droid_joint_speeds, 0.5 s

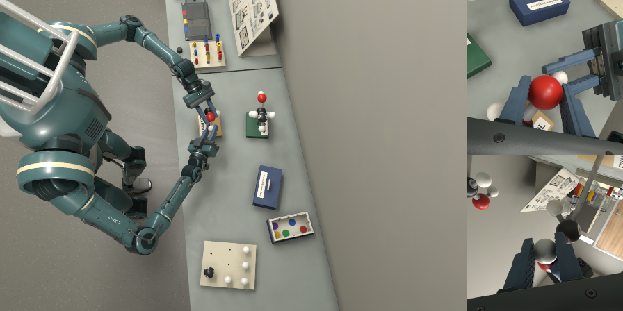R joints 38 32 -73 89 13 12 2, 493 39 140, 45 89 -5, -77 37 -52, 24. L joints 42 45 -56 109 -114 47 -9, 490 72 167, 39 -66 -64, -86 -51 0, 35. Torso joints 467. Base. Camera 431 -539 1292, 11 36 -93, 99 -13 6

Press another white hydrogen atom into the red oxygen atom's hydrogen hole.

[0.00, -0.03, 0.02, 0.02, 0.00, -0.07, -0.01, 0.86, -0.02, -0.05, -0.02, -0.02, -0.08, -0.01, 0.05, 1.00, 0.000, 0.000, 0.000, 0.000]
